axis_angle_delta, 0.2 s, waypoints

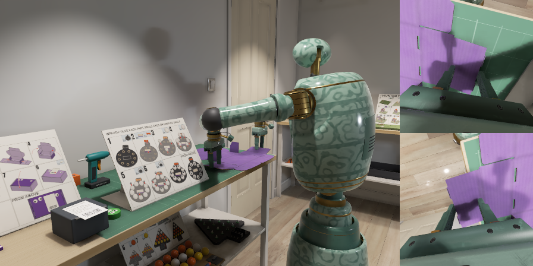R 489 -248 828, -1 6 -100, 0 100 6, 53. L 487 205 831, 0 -6 -100, 0 100 -6, 52. Base. Camera -358 1374 1249, 62 -77 -18, -78 -62 -1

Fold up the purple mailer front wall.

right position: 0.0 1.3 1.5; rotation: 0.99 0.10 0.04 1.5; gripper: 5.0
left position: -0.1 -1.2 1.4; rotation: -0.99 0.05 -0.09 1.7; gripper: 5.0
base: 0.0 0.0 0.0
